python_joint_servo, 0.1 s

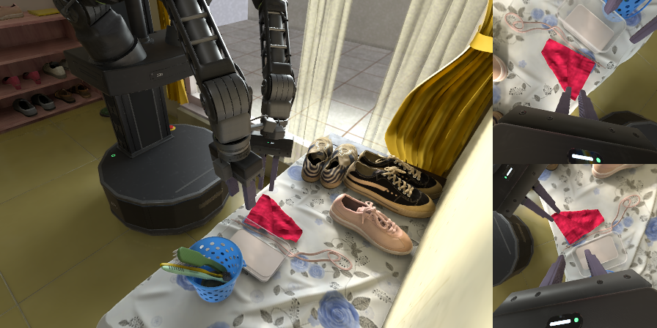R joints -16 70 -47 65 -141 -58 71, 640 -215 132, 1 16 -99, 99 -12 -1, 46. L joints -9 77 12 67 -34 32 -24, 616 -83 61, 15 -27 -95, -87 -49 0, 19. Torso joints 364. Camera 938 -564 595, -50 60 -63, 76 65 2
right.servo_j([-0.280, 1.225, -0.814, 1.129, -2.455, -1.015, 1.240])
right.gripper.move(0.046)
left.servo_j([-0.148, 1.350, 0.209, 1.172, -0.592, 0.563, -0.412])
left.gripper.move(0.019)
torso.move(0.364)

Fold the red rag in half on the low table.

right.servo_j([-0.264, 1.303, -0.759, 1.111, -2.417, -0.951, 1.180])
left.servo_j([-0.150, 1.351, 0.209, 1.170, -0.591, 0.564, -0.411])
